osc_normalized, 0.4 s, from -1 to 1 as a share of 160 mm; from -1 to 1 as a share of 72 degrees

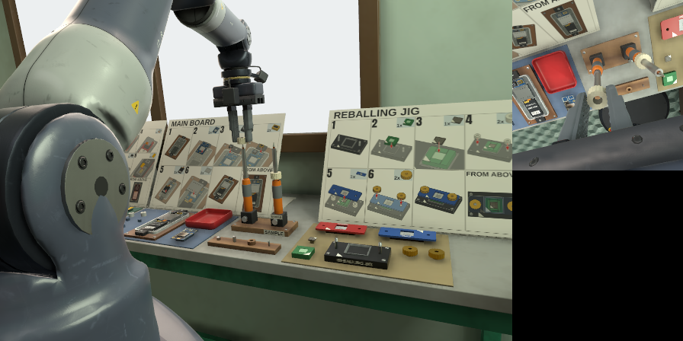R 534 365 227, 0 -1 -100, 39 -92 0, 24. Base. Camera 33 -290 313, 62 76 -20, 76 -64 -8

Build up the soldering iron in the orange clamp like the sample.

[0.000, -0.001, -0.118, 0.000, 0.000, 0.000, 0.99, 0.000, 0.000, 0.000]
